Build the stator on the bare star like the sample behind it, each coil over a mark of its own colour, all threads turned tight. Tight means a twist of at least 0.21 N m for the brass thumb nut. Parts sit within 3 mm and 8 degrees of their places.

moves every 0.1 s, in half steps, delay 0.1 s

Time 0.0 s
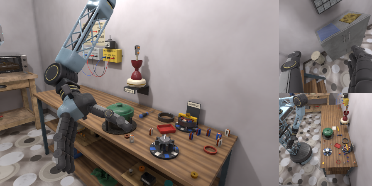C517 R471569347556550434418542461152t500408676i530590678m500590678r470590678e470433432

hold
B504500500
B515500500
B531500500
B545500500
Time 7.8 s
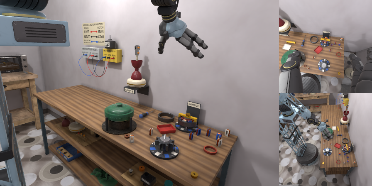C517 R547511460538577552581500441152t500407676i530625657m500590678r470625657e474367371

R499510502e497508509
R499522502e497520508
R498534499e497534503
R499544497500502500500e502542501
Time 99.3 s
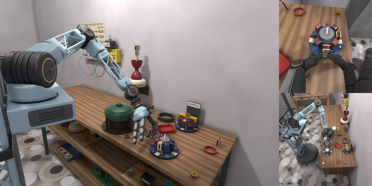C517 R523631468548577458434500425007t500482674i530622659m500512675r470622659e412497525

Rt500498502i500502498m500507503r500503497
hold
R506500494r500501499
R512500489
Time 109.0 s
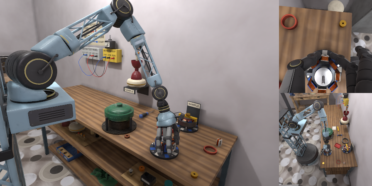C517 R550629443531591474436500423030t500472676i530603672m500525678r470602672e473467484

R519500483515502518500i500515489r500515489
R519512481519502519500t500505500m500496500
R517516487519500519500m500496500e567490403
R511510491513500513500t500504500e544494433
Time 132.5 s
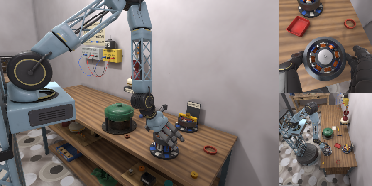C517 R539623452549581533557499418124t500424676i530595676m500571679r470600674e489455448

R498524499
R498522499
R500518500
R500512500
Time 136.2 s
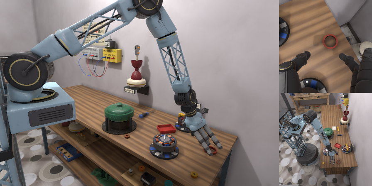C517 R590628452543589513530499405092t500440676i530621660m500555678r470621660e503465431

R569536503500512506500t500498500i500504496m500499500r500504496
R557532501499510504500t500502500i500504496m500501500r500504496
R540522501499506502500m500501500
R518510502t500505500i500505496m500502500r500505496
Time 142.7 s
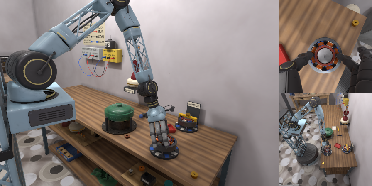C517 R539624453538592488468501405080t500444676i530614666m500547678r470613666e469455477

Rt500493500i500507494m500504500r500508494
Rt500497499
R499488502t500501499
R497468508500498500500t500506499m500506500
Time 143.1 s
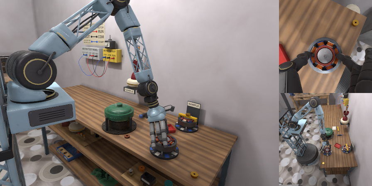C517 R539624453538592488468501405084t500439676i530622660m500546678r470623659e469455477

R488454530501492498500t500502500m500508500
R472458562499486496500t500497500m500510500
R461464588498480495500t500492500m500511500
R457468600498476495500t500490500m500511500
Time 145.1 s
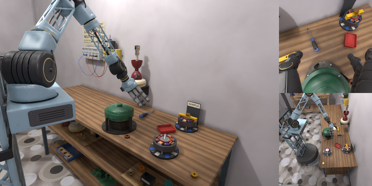C517 R501601542552582523540500408148t500413676i530624657m500585678r470623659e405448499

R458506598504476495500
R458510598504476495500
R460514598504476495500e472534526
R461520596504476495500e473540531
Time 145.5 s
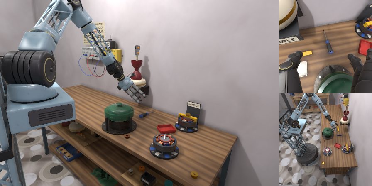C517 R492602562550580533555500416148t500413676i530624657m500585678r470623659e400452503

R459532594504476495500e480546533
R462542591506476496500e488552536
R468556582506478496500e491562539
R470568574506482496500
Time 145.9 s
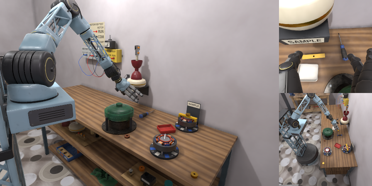C517 R484609582546578543568500427148t500413676i530624657m500585678r470623659e395462510

R476584557503486497500
R483596543503488499500
R492590525503492499500
R497570509
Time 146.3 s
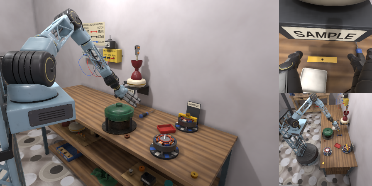C517 R479626593543576548575500433148t500413676i530624657m500585678r470623659e394477519

R497542501
R501518496
hold
hold
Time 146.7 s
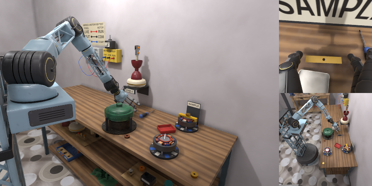C517 R479634594543576549575500434148t500413676i530624657m500585678r470623659e394487522

hold
R492506497
R487514494
R486526493e480524508
R493532496t500503500m500499500e486532510
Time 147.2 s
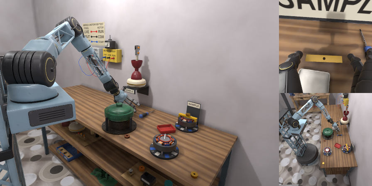C517 R477635594543576549575500434148t500413676i530624657m500585678r470623659e393488523

R498528499t500506500m500495500e493528508
R500518500t500509500m500492500e498518506
R500506500t500510500m500490500e499506502
Rt500508500m500490500e497504501
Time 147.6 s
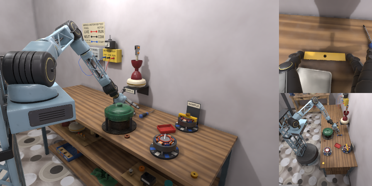C517 R476640593543576549575500434140t500418676i530624657m500581679r470623659e391493524

Rt500499501m500498501
Rt500508503i500496504m500480503r500499501
Rt500522504i500493506m500461502r500495504
R500500500t500530503i500493506m500452499r500492507
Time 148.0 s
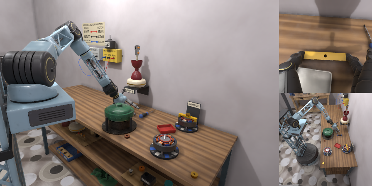C517 R476641593543576549575500434130t500422676i530624657m500575679r470623659e391493524

Rt500530503i500492506m500455499r500492506
R500498500t500534501i500492506m500452496r500492506
R500486500i500492506r500492505
R501466498t500533501i500492505m500451496r500492505
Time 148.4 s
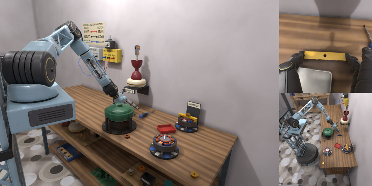C517 R476640593543576549575500434125t500423677i530615665m500571680r470614665e390493524

R504428493i500492505r500492505
R507400486t500531501r500492505
R511388474i500494503r500493504e515396456
R516392461e517398451
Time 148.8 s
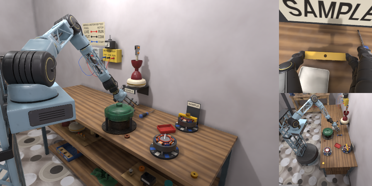C517 R477631592543575549575500434125t500424677i530605671m500573679r470605671e392482520

R523404445i500496502e524404449
R530414430i500495502r500498501e531410447
R537430417e535420448
R539442410e538432452
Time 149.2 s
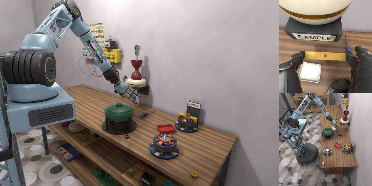C517 R481609582544575549575500434125t500424677i530599675m500572679r470599675e396462510

R541458404i500498501r500499500e541444455
R543468400e546452459
R544480397499498502500r500498500e548462466
R547486395r500497501
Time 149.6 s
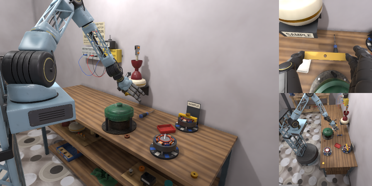C517 R488600565544575549575500434125t500424676i530596676m500572679r470598675e404450501

R547492395
R547496395e551482475
R545498395
R544500397
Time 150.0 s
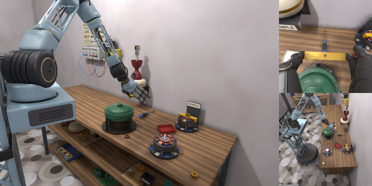C517 R498598544543576550576500435125t500424676i530595676m500572679r470595676e414444495

R544500397e558494480
R545504395e558500484
R545508395e562508485
R544514397e571512484
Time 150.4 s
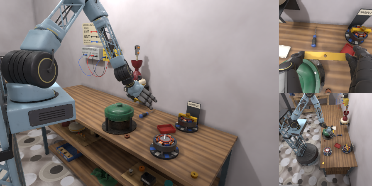C517 R508598520543575550576500435125t500424676i530595676m500572679r470595676e426443491

R546516397e575518486
R546518397e577522486
R543520399e577528486
R543524399e582534484
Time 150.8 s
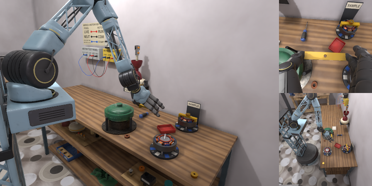C517 R518601499543575550576500435125t500424676i530595676m500572679r470595676e440446489

R543526399e584538482
R543528399e587544479
R543530400e589548476
R543530400e588548471
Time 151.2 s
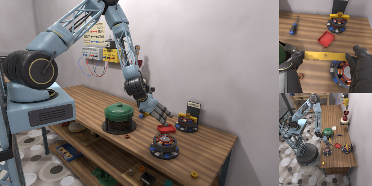C517 R526607479543575550576500435125t500424676i530595676m500572679r470595676e458454485

R543532399e590550465
R542530402e585552462
R535526423e567542466
R523518446e545532475
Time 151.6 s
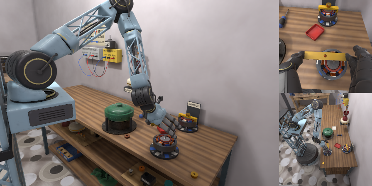C517 R535614459543575550576500435125t500424676i530595676m500572679r470595676e476464479

R512508472e522514486
Re508506496
hold
hold
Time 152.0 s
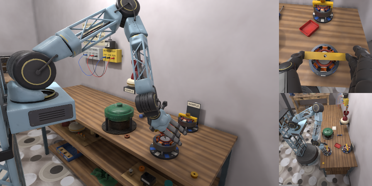C517 R539616451543576550576500435125t500424676i530595676m500572679r470595676e482468475

hold
hold
hold
R499502502499500504500
R499508504498500506500
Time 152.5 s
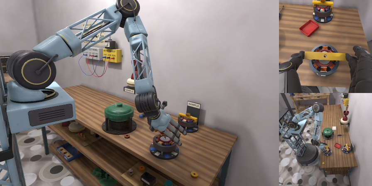C517 R539616451543576549576499435125t500424676i530595676m500572679r470595676e482468476

R499510504
R497510501
R500508500
R500508500
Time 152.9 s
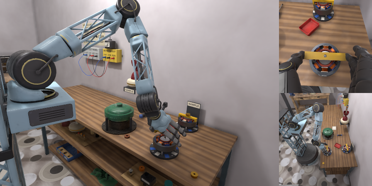C517 R538618452541577549576501435125t500424676i530595676m500572679r470595676e482469476

R500506500
hold
hold
hold
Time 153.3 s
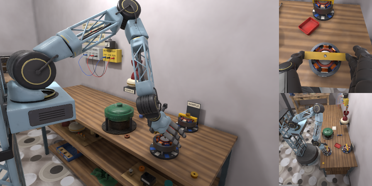C517 R538620452541577549576501435125t500424676i530595676m500572679r470595676e483470476

R500508500
R500518500e508522507
R498522499e508524509
R500520500t500524502m500462500e508522507
R500512500t500508501m500487501
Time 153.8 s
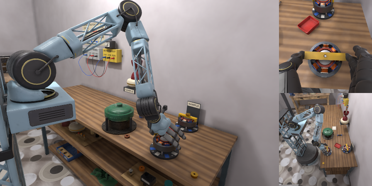C517 R538623452541577549576501435125t500424676i530595676m500572679r470595676e484474477

Rt500499500m500500501
Rm500500501
Rm500499500
Rm500499500
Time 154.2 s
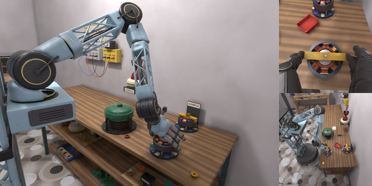C517 R538625452541577549576500435130t500422676i530595676m500575679r470595676e485475478

Rt500498500m500501500
Rt500496501m500503501
Rt500496501m500503501
Rt500498500i500510495m500503500r500510495
R500496500i500519490m500503499r500517491
R500482500i500522486r500517490
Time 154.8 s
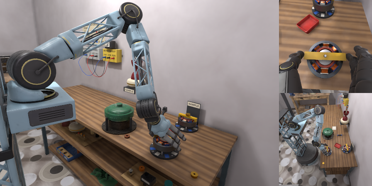C517 R539625452541577549576501435138t500417677i530601674m500579679r470600674e485475478

R501464498500498500500t500499499i500514490m500502499r500516489
R506448489497486503500r500514490e484452480
R515442480494472506500t500498500i500510491m500500499r500511491e491454470
R524454468489456507500t500502500m500496500e506470464
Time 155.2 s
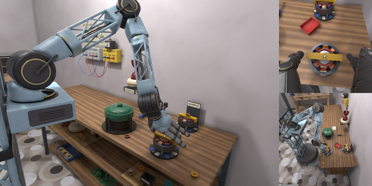C517 R539617451537578550580501439141t500417676i530614666m500581678r470621660e483469475

R529472457487446508500t500507500m500492500e522496467
R531484453485440507500t500510500m500490500e530516474
R532490456483440507500t500510500m500489500e530526485
R530494455482440504500t500508500m500489500e529530491
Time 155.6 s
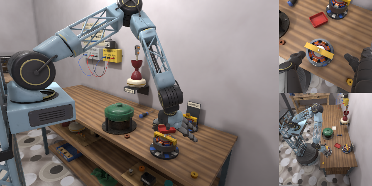C517 R543612444517584552595500468127t500422676i530619662m500573678r470624657e486467469

R529496457482440502500t500506500m500489500e525534496
R529496459483440500500t500506500m500489500
R529498459482442498500t500507499m500489500
R528500461482442496500t500508499m500489500
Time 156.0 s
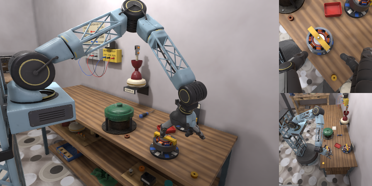C517 R549611434493590542599500515103t500432676i530619662m500558678r470625657e491473468

R526504460483442494500t500509500m500489500
R526510460484440492500t500509500m500489500
R524518460484440490500t500510500m500489500
R524526460485442488500t500509500m500489500
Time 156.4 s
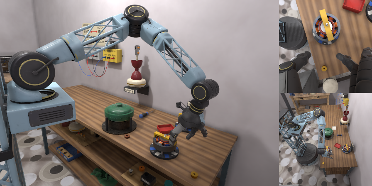C517 R554612425483595526584500554079t500441676i530619662m500544678r470625657e494479469

R523532459487442489500t500509500m500490500
R523538459487442487500t500510500m500495500
R523542459488440485500t500511500m500496500
R521548458491442484500t500511500m500498500
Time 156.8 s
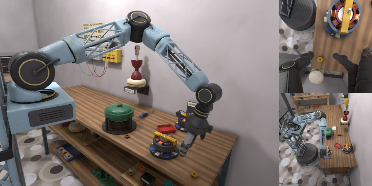C517 R559619416484598511555500584059t500452676i530619662m500534678r470625657e496485470

R519552458493442483500t500511500
R519554456496442482500t500506499i500504496m500489498r500498502
R519554458496442482500t500501500i500506495m500499500r500500501
R516546465497454484500t500502500m500502500
